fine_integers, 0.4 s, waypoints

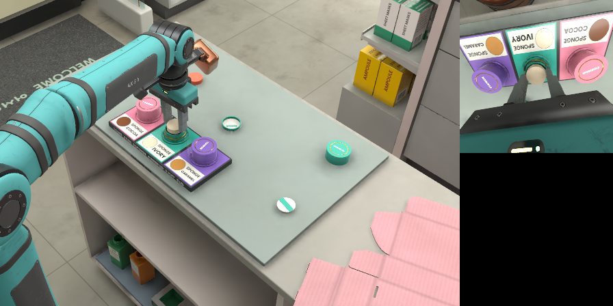R 568 132 71, 0 0 -100, 0 100 0, 38. Base. Camera -144 -603 1014, 55 44 -72, 64 -77 2
56809,13237,7058,-27,31389,-61,3781,0,0,0

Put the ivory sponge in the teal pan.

56800,13297,6305,-28,31389,-70,4981,-22,-10,1
